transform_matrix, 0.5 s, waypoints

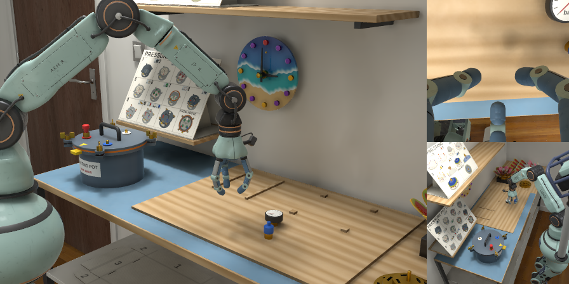R 456 -321 119, -1 -1 -100, -55 -83 2, 41, tips 0 -28 147, 25 15 147, -25 14 147. Base. Camera -556 -1195 658, 70 65 -29, 68 -74 0
matrix: 0.832 -0.555 -0.014 0.456 -0.555 -0.832 -0.011 -0.321 -0.005 0.017 -1.000 0.119; gripper: 0.041; thumb: 0.000 -0.028 0.147; index: 0.025 0.015 0.147; middle: -0.025 0.014 0.147
base: 0.000 0.000 0.000

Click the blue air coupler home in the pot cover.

matrix: 0.815 -0.580 -0.003 0.462 -0.580 -0.815 -0.005 -0.452 0.001 0.006 -1.000 0.072; index: 0.025 0.014 0.146
